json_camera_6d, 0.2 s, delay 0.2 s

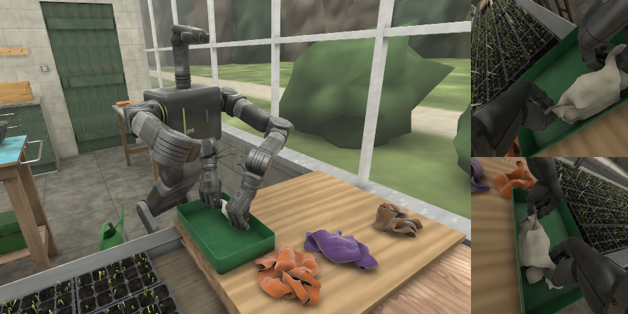R -61 179 1065, 23 86 46, -12 49 -86, 1, tips 16 40 123, 21 57 124, 4 56 125, -12 52 122, -28 54 109. L 21 222 942, 23 86 46, 85 -41 34, 1, tips 16 -36 123, 21 -52 125, 4 -52 125, -13 -47 122, -28 -49 109. Base. Camera 1379, -4 -93 -36
{"right": {"position": [-0.061, 0.179, 1.065], "rotation": [0.967, -0.144, -0.210, -0.115, 0.490, -0.864], "gripper": 0.001, "thumb": [0.016, 0.040, 0.123], "index": [0.021, 0.057, 0.124], "middle": [0.004, 0.056, 0.125], "ring": [-0.012, 0.052, 0.122], "little": [-0.028, 0.054, 0.109]}, "left": {"position": [0.021, 0.222, 0.942], "rotation": [-0.480, -0.309, 0.821, 0.847, -0.407, 0.342], "gripper": 0.001, "thumb": [0.016, -0.036, 0.123], "index": [0.021, -0.052, 0.125], "middle": [0.004, -0.052, 0.125], "ring": [-0.013, -0.047, 0.122], "little": [-0.028, -0.049, 0.109]}, "base": [0.000, 0.000, 0.000]}

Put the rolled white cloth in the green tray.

{"right": {"position": [-0.054, 0.178, 1.074], "rotation": [0.967, -0.144, -0.210, -0.115, 0.490, -0.864], "gripper": 0.000, "thumb": [0.016, 0.042, 0.122], "index": [0.021, 0.055, 0.124], "middle": [0.004, 0.055, 0.125], "ring": [-0.012, 0.052, 0.122], "little": [-0.028, 0.054, 0.109]}, "left": {"position": [0.028, 0.221, 0.950], "rotation": [-0.480, -0.309, 0.821, 0.847, -0.407, 0.342], "gripper": 0.000, "thumb": [0.016, -0.041, 0.122], "index": [0.020, -0.048, 0.124], "middle": [0.004, -0.051, 0.124], "ring": [-0.013, -0.047, 0.122], "little": [-0.028, -0.049, 0.109]}, "base": [0.000, 0.000, 0.000]}
